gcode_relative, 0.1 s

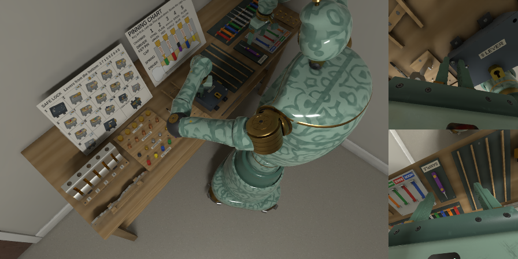R 370 -306 1048, 0 0 -100, 17 99 0, 83. L 427 63 915, 0 0 -100, -79 -62 0, 18. Base. Camera 28 653 1950, 25 -37 -89, -78 -63 4

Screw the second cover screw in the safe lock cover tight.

T2 G91 G1 X-0.1 Y0.4 Z0.7 A0.0 B0.0 C0.2 S17.7
